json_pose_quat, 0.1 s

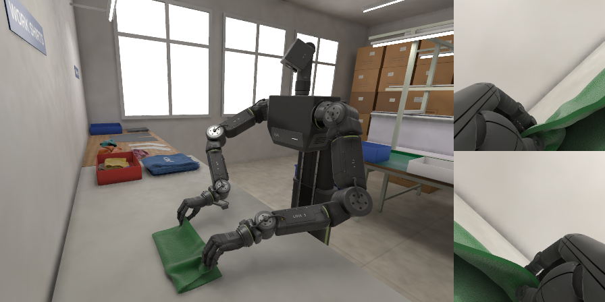R 604 -21 42, 59 4 -81, 81 5 59, 0, tips 15 38 102, 19 49 106, 3 45 104, -11 42 102, -23 44 92. L 609 214 42, 58 -7 -81, -80 9 -59, 0, tips 15 -36 104, 18 -48 106, 3 -44 104, -11 -40 102, -23 -42 92. Base. Camera 842 714 514, -49 -84 -24, -87 49 3
{"right": {"position": [0.604, -0.021, 0.042], "rotation": [0.211, 0.650, 0.694, 0.225], "gripper": 0.000, "thumb": [0.015, 0.038, 0.102], "index": [0.019, 0.049, 0.106], "middle": [0.003, 0.045, 0.104], "ring": [-0.011, 0.042, 0.102], "little": [-0.023, 0.044, 0.092]}, "left": {"position": [0.609, 0.214, 0.042], "rotation": [0.206, -0.633, 0.710, -0.231], "gripper": 0.000, "thumb": [0.015, -0.036, 0.104], "index": [0.018, -0.048, 0.106], "middle": [0.003, -0.044, 0.104], "ring": [-0.011, -0.040, 0.102], "little": [-0.023, -0.042, 0.092]}, "base": [0.000, 0.000, 0.000]}

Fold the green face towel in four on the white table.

{"right": {"position": [0.601, -0.021, 0.030], "rotation": [0.222, 0.646, 0.690, 0.237], "thumb": [0.015, 0.053, 0.095], "index": [0.017, 0.036, 0.101], "middle": [0.003, 0.043, 0.103]}, "left": {"position": [0.606, 0.215, 0.030], "rotation": [0.216, -0.632, 0.704, -0.240], "thumb": [0.015, -0.053, 0.095], "index": [0.016, -0.035, 0.101], "middle": [0.003, -0.041, 0.102]}}
